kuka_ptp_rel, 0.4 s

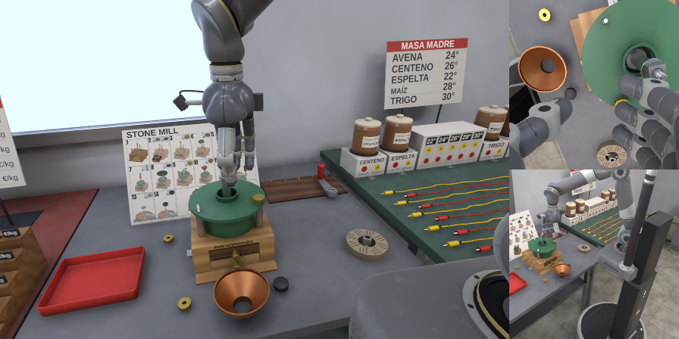R joints -24 13 15 108 -23 69 35, 449 291 281, 1 0 -100, 97 -24 1, 44, tips 0 -35 176, 30 32 178, 0 32 178, -30 32 178. Torso joints 769. Base. Camera -80 323 533, 89 -13 -44, -16 -99 -3

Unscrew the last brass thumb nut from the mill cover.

PTP_REL {A1 -0.17, A2 0.80, A3 -5.15, A4 0.58, A5 2.05, A6 -1.73, A7 24.66}
GRIP(44.1)
